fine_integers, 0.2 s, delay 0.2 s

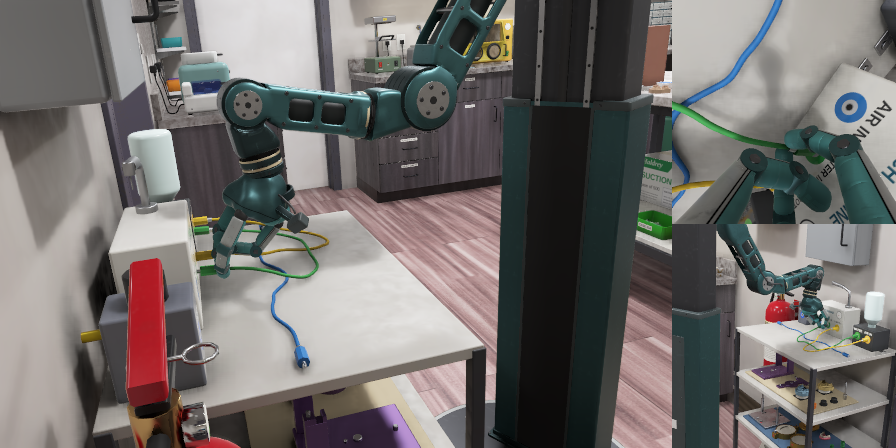R 533 -207 39, 44 -23 -87, 77 -41 50, 17, tips 0 29 104, 8 5 148, -10 6 149. Base. Camera 897 447 350, -63 -70 -33, -73 68 -7
53287,-20718,3903,22874,13769,3670,1691,0,2930,10366,845,488,14840,-972,561,14872,0,0,0

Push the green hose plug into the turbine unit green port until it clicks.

54117,-20986,4035,22871,13770,3670,205,0,2921,10370,-576,-267,13875,448,-293,13901,2,0,1
